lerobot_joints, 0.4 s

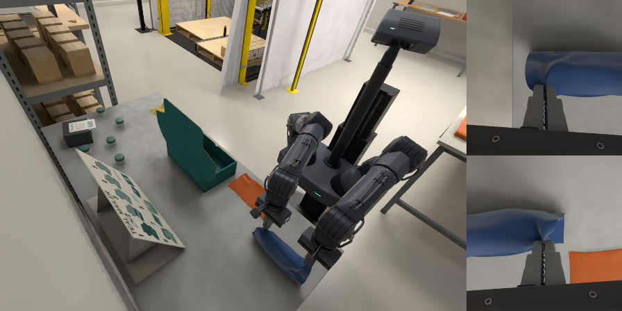R joints -45 70 -49 40 26 88 17, 587 59 128, 0 0 -100, 0 -100 0, 2. L joints -13 41 -17 65 -9 75 2, 580 232 129, 0 0 -100, 0 -100 0, 2. Torso joints 426. Base. Camera 1037 265 885, -53 -49 -69, -74 67 10
{"right_j1.pos": -44.7, "right_j2.pos": 69.5, "right_j3.pos": -48.6, "right_j4.pos": 40.5, "right_j5.pos": 25.7, "right_j6.pos": 87.6, "right_j7.pos": 17.1, "right_grip.pos": 2, "left_j1.pos": -12.7, "left_j2.pos": 41.0, "left_j3.pos": -16.9, "left_j4.pos": 65.2, "left_j5.pos": -9.3, "left_j6.pos": 75.1, "left_j7.pos": 2.1, "left_grip.pos": 2, "t1.pos": 426.3, "forward.pos": 0.0, "left.pos": 0.0, "turn_left.pos": 0.0}

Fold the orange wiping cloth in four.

{"right_j1.pos": -40.0, "right_j2.pos": 73.7, "right_j3.pos": -47.6, "right_j4.pos": 33.6, "right_j5.pos": 26.1, "right_j6.pos": 88.3, "right_j7.pos": 17.3, "right_grip.pos": 0, "left_j1.pos": -10.8, "left_j2.pos": 46.1, "left_j3.pos": -16.4, "left_j4.pos": 60.4, "left_j5.pos": -8.6, "left_j6.pos": 74.5, "left_j7.pos": 1.5, "left_grip.pos": 0, "t1.pos": 426.4, "forward.pos": 0.0, "left.pos": 0.1, "turn_left.pos": 0.0}
